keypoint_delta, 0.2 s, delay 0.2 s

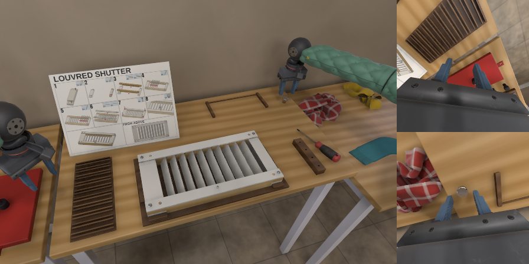R 410 674 958, 1 100 0, -98 1 -19, 48. L -424 575 405, 0 100 0, -52 0 -85, 50. Base. Camera 736, 0 70 72, 100 -1 0

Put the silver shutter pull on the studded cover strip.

R500505500500500501500500501 L500500500 B500500500
